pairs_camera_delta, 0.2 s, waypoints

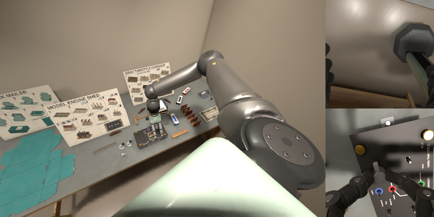R -51 124 773, 1 65 76, 29 73 -62, 11, tips 0 -15 144, 23 86 142, 0 13 145, -23 89 140. L -548 334 178, 0 66 75, 82 -43 37, 126, tips 0 76 145, 23 -74 147, 0 -74 147, -23 -74 147. Base. Head -34 49. Camera 739, 0 -66 -75

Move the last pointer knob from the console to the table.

R: position x=-22 y=+8 z=-24 rotation rx=+0.0 ry=-0.8 rz=-1.0 grip=-11 thumb thumb_x=+0 thumb_y=+20 thumb_z=-10 index index_x=+0 index_y=-2 index_z=+1 middle middle_x=+0 middle_y=-30 middle_z=-17 ring ring_x=+0 ring_y=+0 ring_z=+0 | L: position x=+0 y=+0 z=+0 rotation rx=+0.1 ry=+0.0 rz=+0.0 | base forward=+0 left=+0 turn_left=+0.0
